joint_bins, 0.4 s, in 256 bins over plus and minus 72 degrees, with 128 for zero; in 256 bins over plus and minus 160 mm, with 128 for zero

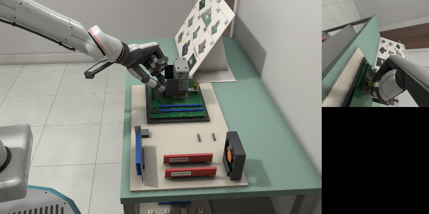R joints -6 -2 126 82 16 -156, 657 97 65, 63 -28 -72, 43 90 3, 5, tips 19 45 176, 23 81 178, 9 63 90, -14 59 81, -31 59 73. Torso joints 298. Base. Camera 427 -814 644, 19 79 -58, 97 -24 0

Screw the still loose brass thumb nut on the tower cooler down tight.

130 128 128 123 133 128 20 128 126 128 127 135 128 128 126 132 128 126 131 128 127 132 128 128 128 128
